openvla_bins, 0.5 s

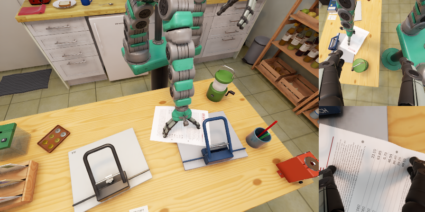R 112 129 742, 9 81 58, -98 18 -10, 126, tips 0 -90 136, 12 88 138, -12 88 137. L 301 -376 624, -54 67 50, -31 -72 62, 126, tips 0 75 145, 12 -74 147, -12 -74 147. Camera 1487, 3 -59 -81

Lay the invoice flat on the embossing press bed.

91 111 139 128 150 157 255 128 128 128 128 128 128 128 128 128 128 128 128 128 128 128 255 128 128 128 128 128 128 128 128 128
